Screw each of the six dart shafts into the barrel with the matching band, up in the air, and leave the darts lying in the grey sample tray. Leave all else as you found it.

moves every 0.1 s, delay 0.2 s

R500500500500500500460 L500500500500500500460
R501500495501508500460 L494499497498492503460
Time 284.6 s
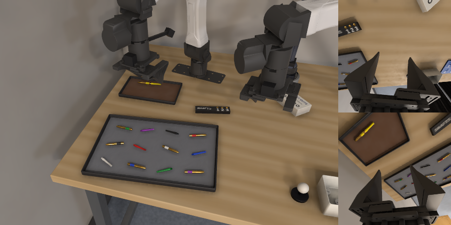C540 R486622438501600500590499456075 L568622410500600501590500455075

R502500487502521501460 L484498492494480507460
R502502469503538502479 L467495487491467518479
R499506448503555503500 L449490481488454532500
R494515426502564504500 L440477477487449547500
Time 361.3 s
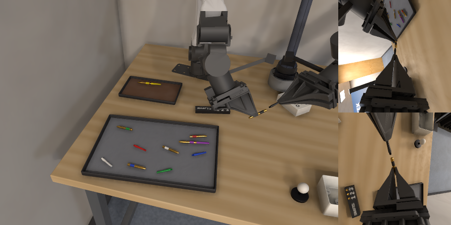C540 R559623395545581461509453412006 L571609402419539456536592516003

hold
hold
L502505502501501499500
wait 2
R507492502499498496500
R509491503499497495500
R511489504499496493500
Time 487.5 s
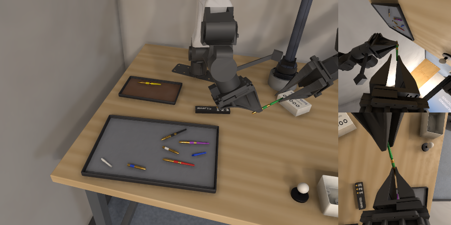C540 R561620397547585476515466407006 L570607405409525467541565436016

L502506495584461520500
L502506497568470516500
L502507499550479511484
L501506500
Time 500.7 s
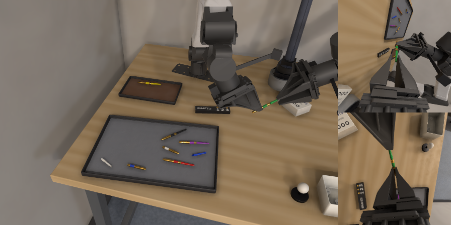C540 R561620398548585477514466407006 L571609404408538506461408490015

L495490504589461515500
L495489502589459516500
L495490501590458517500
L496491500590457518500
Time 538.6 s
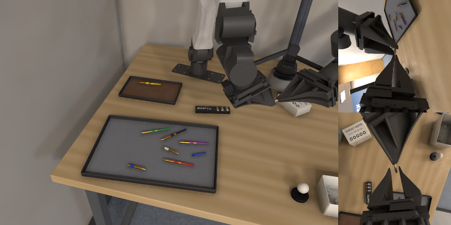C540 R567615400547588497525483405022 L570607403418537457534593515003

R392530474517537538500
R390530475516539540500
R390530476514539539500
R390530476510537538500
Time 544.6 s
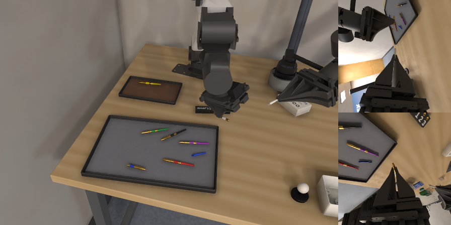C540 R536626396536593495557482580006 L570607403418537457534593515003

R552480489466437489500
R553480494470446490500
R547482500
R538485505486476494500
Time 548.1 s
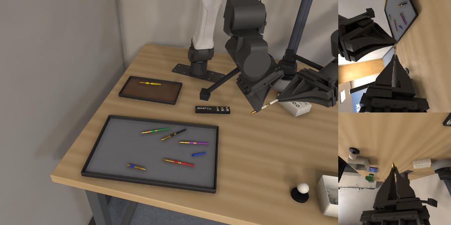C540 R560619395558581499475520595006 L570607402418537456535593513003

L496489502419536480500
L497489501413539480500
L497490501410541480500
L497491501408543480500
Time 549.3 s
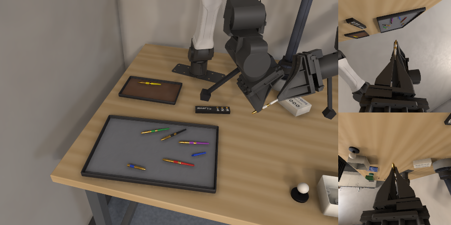C540 R560618395559581498475520595006 L570607403403523492496452412003

L502503498408540483500
R507493505500498496500 L502503496411537483500
R501496504499499500500 L502502495427528486500
R495498503499500505500 L502501495
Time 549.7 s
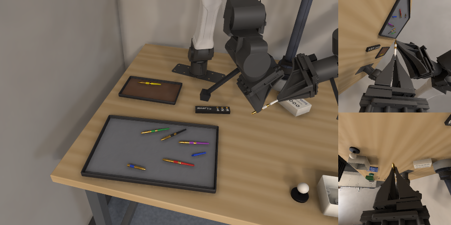C540 R560619394559581498475520595006 L571608403406534503467410472003

R493499503498500506500
L501499497480506496500
hold
L500498497
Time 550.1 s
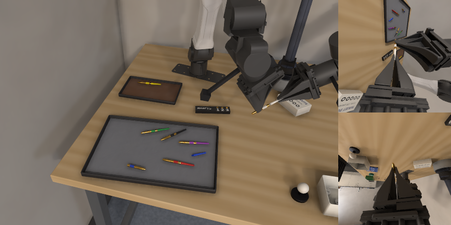C540 R560619394558581498475520595006 L571608403410543502459412523003

hold
hold
hold
R498498504500500501500 L498496501521493504513
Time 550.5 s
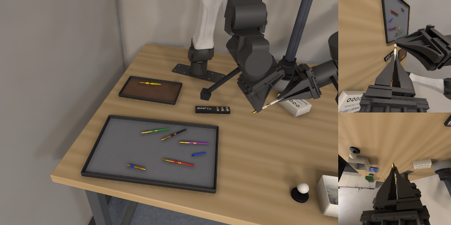C540 R560618394557582498474521594006 L571608403410544502459414529003

R502496505500499498500 L496493505544486508500
L495491506565478512500
R504495505 L494489506581471515500
L493486505589465517500
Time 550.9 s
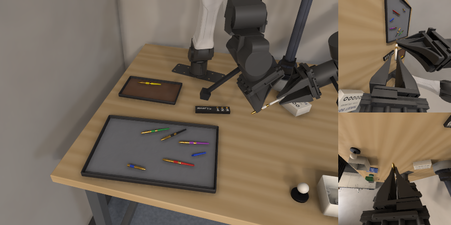C540 R560619394556582498474521594006 L571609403410543503458411517016

L494486505594462518500
L494486504597459519500
R503496505 L495485502599457520500
L495485500600454521500
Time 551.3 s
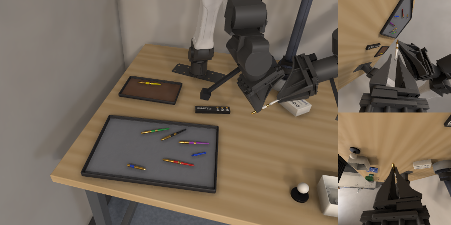C540 R560618394557582498474521594006 L571608404405531502472419448016

L495485499600453523500
L496489497600451523500
L497492495600449523500
L498494494599449524500
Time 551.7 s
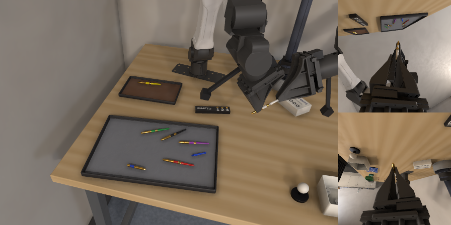C540 R560618394557582498474521594006 L571607404403522488508479402016

L498495493598450525500
L499497492597451526500
L500499492596453526500
L501500492595454526500
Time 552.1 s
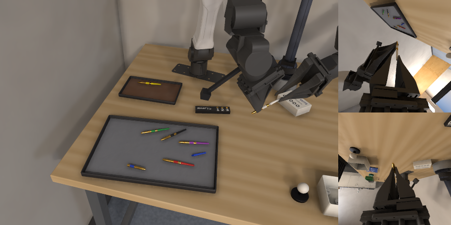C540 R560618394557582498474521594006 L570606404407523470538547420016

L502501492591457525500
L501501495575467520500
L501501498554477514484
L500500499535486509500
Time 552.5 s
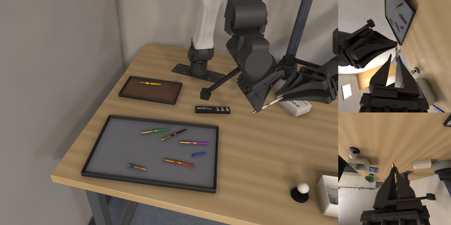C540 R560618395557582498474520594006 L570606403416534459537593501016

L500499499517493505500
L498494498490503499500
L497491498464513493500
L496490499441523487500
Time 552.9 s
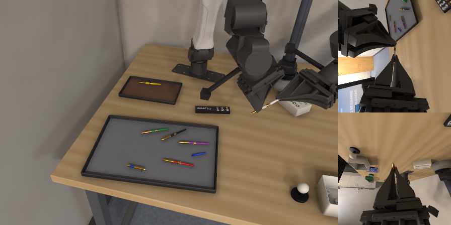C540 R560618395557582498474520594006 L570607403418541460527589536004

L496489500425531483500
L496489501414537481500
L496488501408540480500
L496488502404543480500
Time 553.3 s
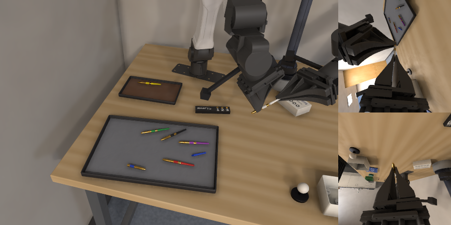C540 R560618395557582498474520594006 L570607403416535459539592498004

L496488503402546481500
L496489503401548482500
L496490504400549483500
L497494505400551483500
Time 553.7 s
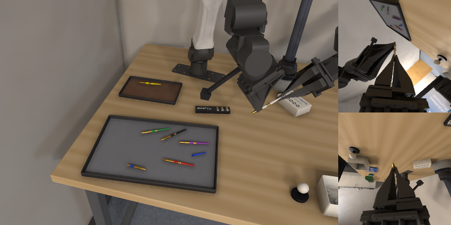C540 R560618395557582498474520594006 L570607404409525467541555428004

L497497505400552483500
L497498505401552484500
L497499505401551485500
L497499505402550486500
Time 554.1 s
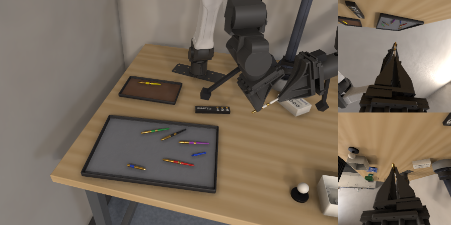C540 R560618395558582499474520595006 L571607404404523486510480403004

L498500505402549486500
L499500503402547486500
L499500502405543486500
L500500501423534488500
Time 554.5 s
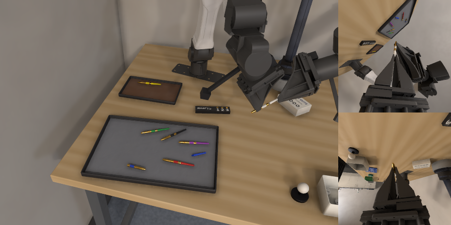C540 R560619395557582499474519595006 L571608403405531501473419448004

L500500500444524491500
hold
hold
L500500500489505497500
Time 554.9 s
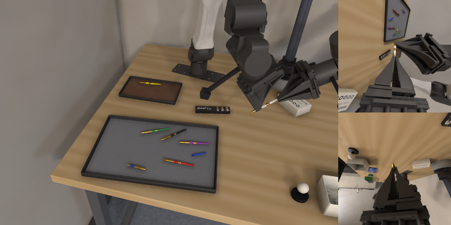C540 R560619396557582499474519595006 L571608403409541503460410516004

hold
L500500501501501499512
L498497504520495503500
L496494506543487507500
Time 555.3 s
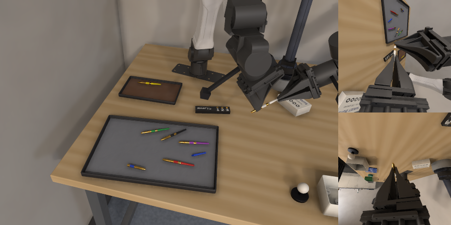C540 R560619396557582499474519595006 L571608403410543502459413528004

L495492507564478511500
L494490506580470514500
L494487505589465516500
L494486504594461518500
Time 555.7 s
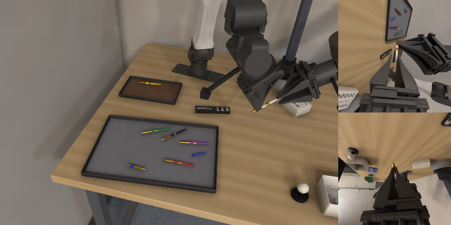C540 R560619396557582499474519595006 L571609403409541504459409502016

L494485504597459519500
L495485502599457520500
L495485501600455521500
L495486499600453522500
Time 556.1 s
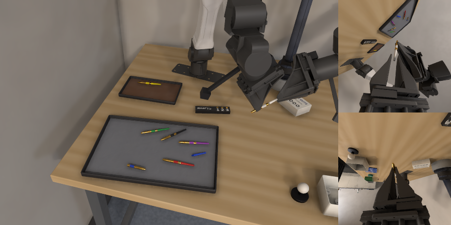C540 R560619396557582499474519595006 L571608404405530501475424440016

L496490498600451522500
L498493496600450522500
L498494494599449523500
L498495493598450524500
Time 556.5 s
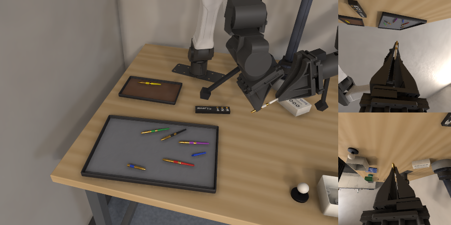C540 R560619396557582499474519595006 L570607405404522483517500402016

L499497492597451525500
L500499492596452525500
L501500491595454526500
L501501492591456525500
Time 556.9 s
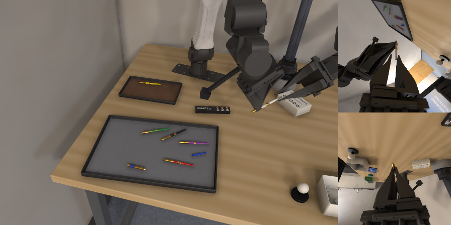C540 R560619396557582499474519595006 L570606404410526465543570443016

L501501495574466520500
L501502498555477514484
L501501499
L500500499517493504500
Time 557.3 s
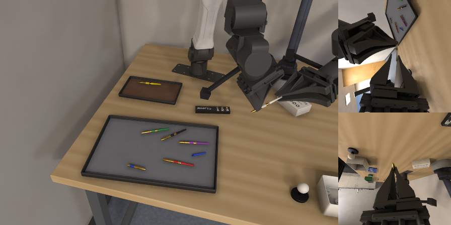C540 R560619396557582499474519595006 L570606404417537459533593517016

L497494499490503499500
L496490498464514493500
L496489500441524488500
L495489501425532484500
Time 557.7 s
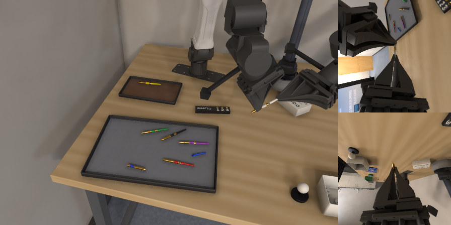C540 R560618395557582499474519595006 L570607403418541460527589537003

L495489502414537481500
L495489503409541480500
L496489503405544480500
L496490504403546481500
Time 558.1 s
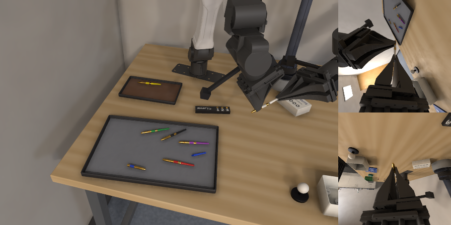C540 R560618395557582499474519595006 L570607403414532459542588480003

L496491504401548482500
L496493505400549482500
L497497505400551482500
L498500505400552483500
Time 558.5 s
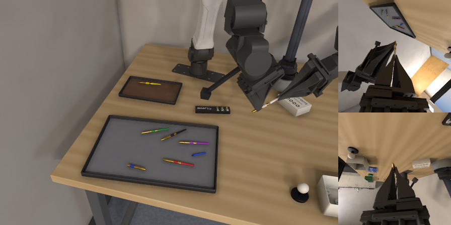C540 R560618396558582499474519595006 L570606404407522471535539415003

L498501505400551484500
L499502505400550485500
L499502505401549485500
L499503504402548486500
